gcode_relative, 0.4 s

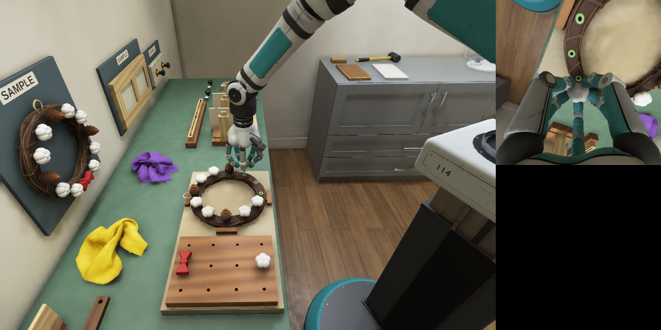R 397 -489 105, 0 0 -100, 70 -71 0, 31, tips 0 -22 146, 21 -7 146, 14 19 147, -14 19 146, -22 -7 146. Base. Camera 657 154 649, -31 -72 -62, -92 40 -1

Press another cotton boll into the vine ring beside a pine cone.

G91 G1 X0.1 Y-0.2 Z-19.2 A0.0 B0.0 C0.0 S15.8
